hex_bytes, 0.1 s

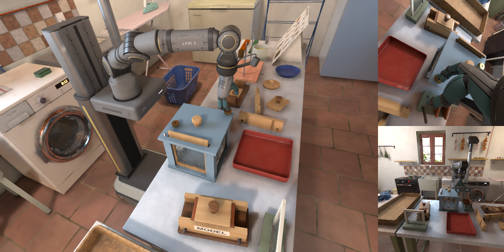R 111 429 591, 37 85 38, -59 53 -60, 51, tips 13 7 105, 20 71 105, 6 71 106. Base. Camera 659, -7 67 74, 100 10 0

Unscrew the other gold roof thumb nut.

8388067FE801946A095F7800800800800800800800800800800800800
